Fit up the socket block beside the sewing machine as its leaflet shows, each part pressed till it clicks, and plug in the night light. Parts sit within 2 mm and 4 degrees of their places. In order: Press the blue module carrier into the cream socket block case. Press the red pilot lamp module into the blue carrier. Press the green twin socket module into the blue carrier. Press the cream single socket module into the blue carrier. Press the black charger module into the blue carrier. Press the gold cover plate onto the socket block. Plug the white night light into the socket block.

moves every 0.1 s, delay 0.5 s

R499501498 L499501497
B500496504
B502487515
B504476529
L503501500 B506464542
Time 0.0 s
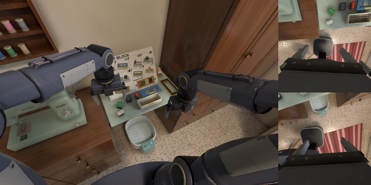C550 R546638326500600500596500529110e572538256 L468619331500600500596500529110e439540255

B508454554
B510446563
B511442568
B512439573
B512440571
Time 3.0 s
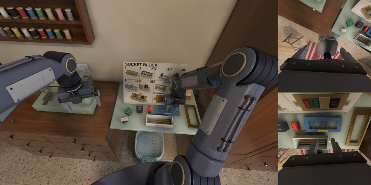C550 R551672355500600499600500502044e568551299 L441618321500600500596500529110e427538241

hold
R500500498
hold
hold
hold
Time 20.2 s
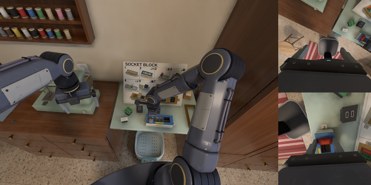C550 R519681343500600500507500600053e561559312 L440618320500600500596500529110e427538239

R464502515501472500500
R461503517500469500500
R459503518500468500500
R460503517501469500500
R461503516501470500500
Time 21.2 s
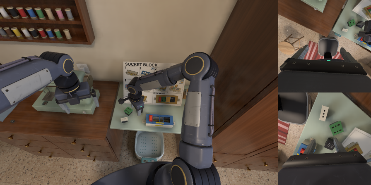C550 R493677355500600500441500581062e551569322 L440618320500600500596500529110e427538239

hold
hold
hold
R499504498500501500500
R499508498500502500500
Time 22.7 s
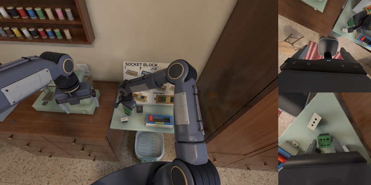C550 R482686360500600500421500562048e542580329 L440618320500600500596500529110e427538239

R510472494500507500500
R519468490500512500500e514493496
R531471485500519500500e521488492
R541476481500526500500
R546481479500529500500
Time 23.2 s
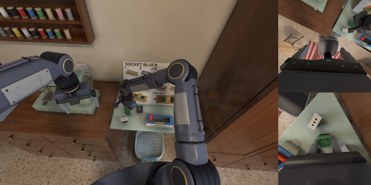C550 R482685360500600500421500562043e542579328 L440618320500600500596500529110e427538239

R547485479500529500500
R548494480500530500500
R548503481500529500500
R543510484499525500500
R534513487499521500500
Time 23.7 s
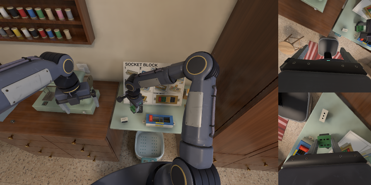C550 R495670354500600500443500582043e554565318 L440619320500600500596500529110e427538239

R523514491500514500500
R513512494501507499500
R505507497500503499500
hold
hold
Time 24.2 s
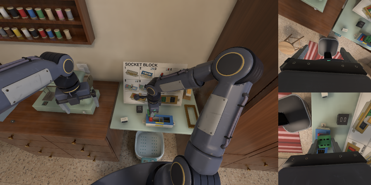C550 R520668345500600500492500600043e567554304 L440619320500600500596500529110e427538240

hold
R500501498
R500504498
R500506499
R500506499
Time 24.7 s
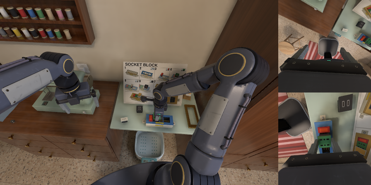C550 R527673343500600500507500600043e568554303 L440619320500600500596500529110e427538240

R500505498
R500505498
R500506499
R500506499
R500506499
R500506498
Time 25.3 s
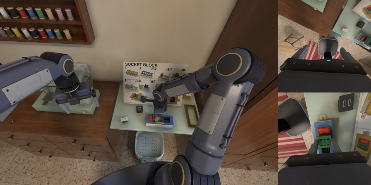C550 R527675343500600500507500600043e567555305 L440619320500600500596500529110e427538239

R501506498
R501505498
R500505499
R500506499
R500506499
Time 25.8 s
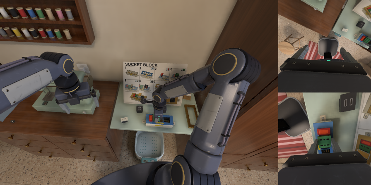C550 R527678343500600500507500600043e567557307 L440619320500600500596500529110e427538240

R500506498
R500508498
R500510498
R500510498
hold
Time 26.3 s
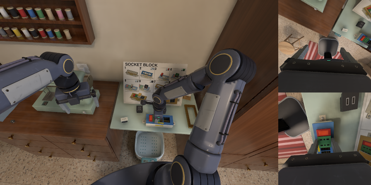C550 R527681343500600500507500600043e566558309 L440619320500600500596500529110e427538240

hold
R500506498
R500503498
R500500498
R500499498
R500498498
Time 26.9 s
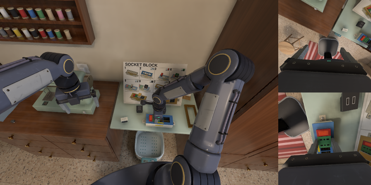C550 R527681343500600500507500600043e565559310 L440619321500600500596500529110e427538240

hold
hold
R500500497
hold
hold
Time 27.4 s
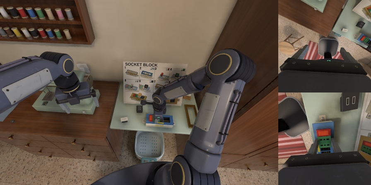C550 R527681343500600500507500600043e566558309 L440618320500600500596500529110e427538239

hold
hold
hold
hold
hold
R500501497500500500510
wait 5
R500498499
R499490499501501500500
R496484500501503500509
R488486499500509500500
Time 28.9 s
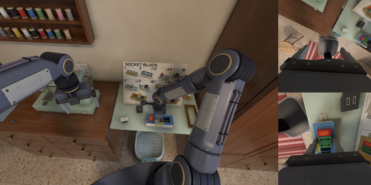C550 R527681342500600500507500600053e566558309 L440619320500600500596500529110e427538239

R478493499500517500500
R467498500500525500500
R460499500500530500500
R455499499500533500500
R455499499500533500500
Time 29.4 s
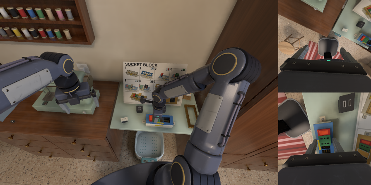C550 R525676343500600500511500599053e566556306 L440619320500600500596500529110e427538240

R453499499500535500500
R454499499500535500500
R457500499500533500500
R461503499500530500500
R469510499501523500500
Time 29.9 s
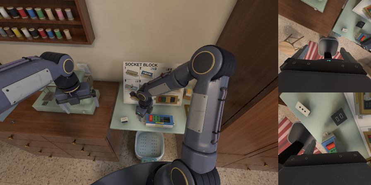C550 R505675343500600500560500580062e552555309 L440619320500600500596500529110e427538240

R478517499501516500500
R488519498500509501500
R497516498
R501509499501501500500
hold
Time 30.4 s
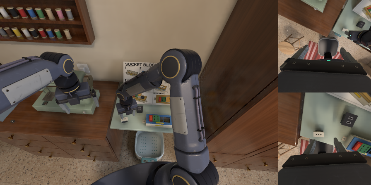C550 R481675343500600500595500531062e531557310 L440619320500600500596500529110e427538239

hold
hold
hold
hold
hold
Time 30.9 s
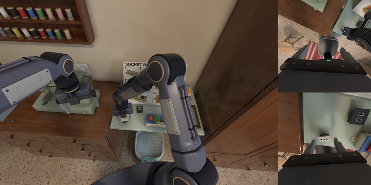C550 R477682343500600500598500519062e522562312 L440619320500600500596500529110e427538239

hold
R500505499
R500509499
R500511499
R501510498500500500460
R501506498500500500460
R501502498500500500460
hold
R500500498500500500460
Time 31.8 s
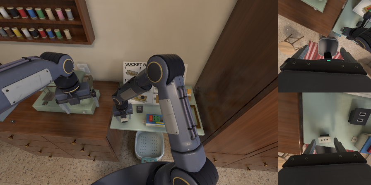C550 R477684343500600500598500519062e521563313 L440619320500600500596500529110e427538239

R500500499501500500460
R501499499501500500490e501515513
R501492498500499500490
R502484497500499500490
R508476495500495500500
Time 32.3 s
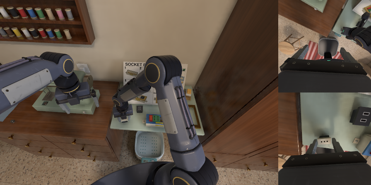C550 R477687343500600500598500519044e520564314 L440619320500600500596500529110e427538239

R515471493500490500500
R527474489500483500500
R536479485500477500500
R540482483500474499500
R543484484500473499500
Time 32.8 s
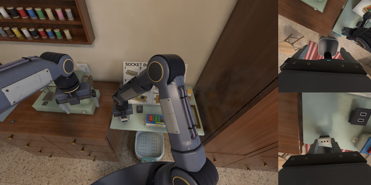C550 R477683343500600500598500520043e523562313 L440619320500600500596500529110e427538239

R545489488500472500500
R546494494500471500500
R548499500500470499500
R548503505500471499500
R546507509500472500500
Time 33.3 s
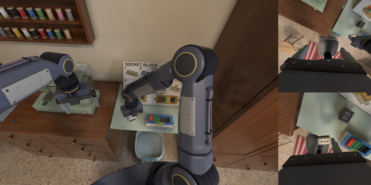C550 R492670337500600500585500553043e541552306 L440619320500600500596500529110e427538239

R543510512501474500500
R537509512501478500500
R529508509500482499500
R519509505500488499500
R509509501501494500500
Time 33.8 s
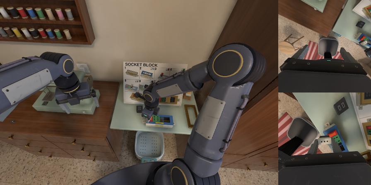C550 R518667336500600500545500589043e561549299 L440619320500600500596500529110e427538240

R503506500501497500500
R501502499
hold
R500500498
hold
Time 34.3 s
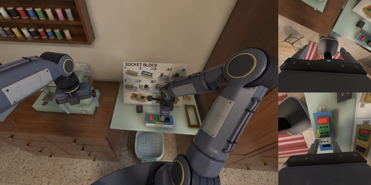C550 R535672342500600499509501600043e571552299 L440619320500600500596500529110e427538240

hold
R500502499
R501504499
R501505498500501500500
R501506498
R500506498
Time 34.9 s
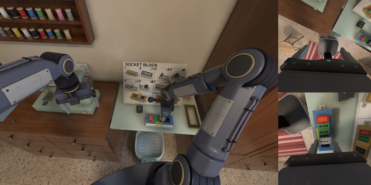C550 R536673342500600500506500600043e571552299 L440619320500600500596500529110e427538240

R500505499
R500505499
R501506499
R501506498
R500506498
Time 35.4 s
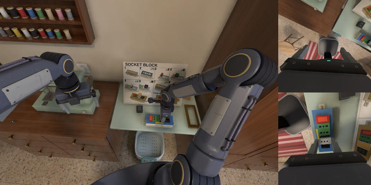C550 R536675342500600500507500600043e571553301 L440619320500600500596500529110e427538240

R500506499
R501506499
R501506498
R500506498
R500506499
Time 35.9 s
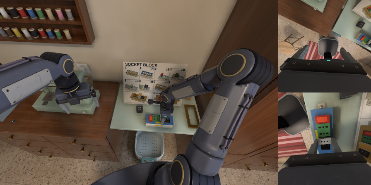C550 R536678342500600500507500600043e570555303 L440619320500600500596500529110e427538240

R501505499
R501508499
R501510499
R501510498
hold
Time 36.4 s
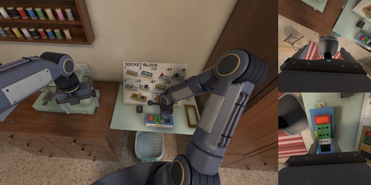C550 R536681342500600500507500600043e569556305 L440619320500600500596500529110e427538240

R501511498
hold
hold
R501506498
R501503498
R501500498
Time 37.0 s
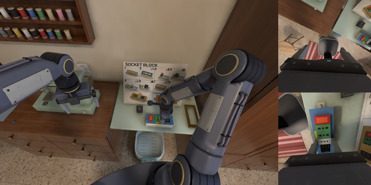C550 R536681343500600500507500600043e569557307 L440619321500600500596500529110e427538241

R501499498
hold
hold
R501498498
R501497498
hold
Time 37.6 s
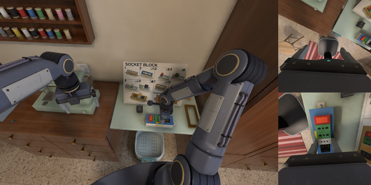C550 R536681342500600500508500600043e569556306 L440619321500600500596500529110e427538240

hold
R500500497
hold
hold
hold
R499501497
hold
hold
L500500498
R500501497500500500510
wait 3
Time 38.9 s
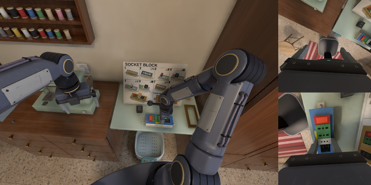C550 R536681342500600500508500600043e569556306 L440619320500600500596500529110e427538239

R500498499
R500490500500499500500
R498483502500499500508
R490486506500499500500
R481492512
R471496518500498500500
R464498523
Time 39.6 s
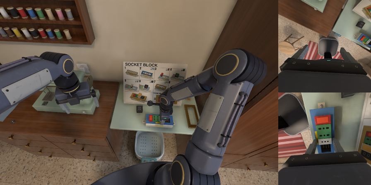C550 R536681342500600500508500600053e569556305 L439619320500600500596500529110e427538239

R460499525501498500500
R460499524501498500500
R461500524500498500500
R464503522500498500500
R472511517
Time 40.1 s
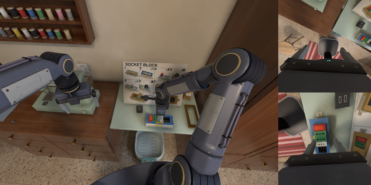C550 R528675348500600500506500600061e566556306 L439619320500600500596500529110e427538240

R482517510501499500500
R492518504
R497515501
R500509499
R500503499
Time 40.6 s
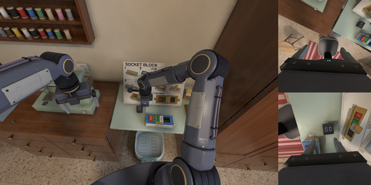C550 R507675361500600499502501600061e554564317 L440619320500600500596500529110e427538239

hold
hold
R500504499500499500500
R500508499500498500500
R500510498
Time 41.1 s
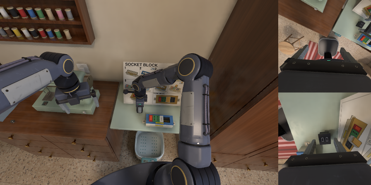C550 R501683365500600500501500600061e549570323 L440619320500600500596500529110e427538239

R500509498
R500506498501500500500
hold
hold
R500500499500500500460
R500500499500500500460
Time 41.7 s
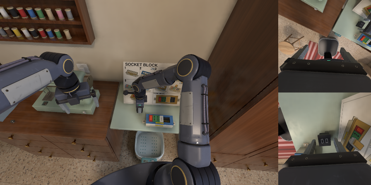C550 R501685365500600499499501600061e548572324 L440619320500600500596500529110e427538239

R501500499500500500460
hold
R500500498501500500460
R500500498501500500490
R500499498500500500490
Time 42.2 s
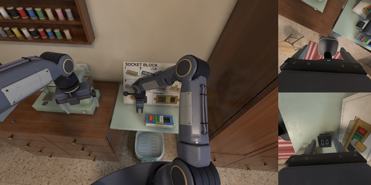C550 R501687365500600500499500600061e547572324 L440619320500600500596500529110e427538239

R501491499500500500490
R503480498
R510472493
R520468489500501500500
R532471485500502500500
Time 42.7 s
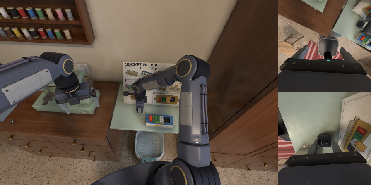C550 R501687365500600500499500600043e548572324 L440619320500600500596500529110e427538239

R541476480500502500500
R544482477500502500500
R545486476500502500500
R545495474500502500500
R543505473499502499500
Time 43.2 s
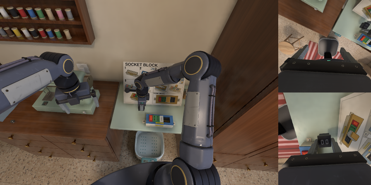C550 R505675363500600500500500600043e553564318 L440619320500600500596500529110e427538239

R537510475499502499500
R530512478500502500500
R521513484
R511512491
R504507496
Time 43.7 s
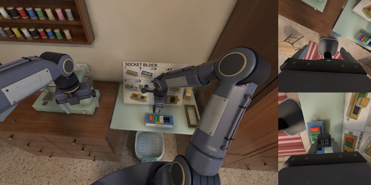C550 R529666351499600501504499600043e568552301 L440619320500600500596500529110e427538240

R501502498
hold
hold
R500501498
R501504498
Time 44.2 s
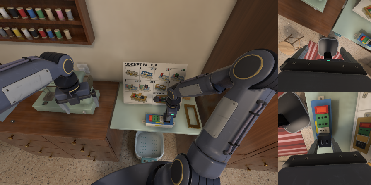C550 R543672342499600500506500600043e573551296 L439619320500600500596500529110e427538240

R501506499500501500500e500515521
R501506499e500515522
R500505498e498514521
R500505498
R501506499
R500506499
R500506498
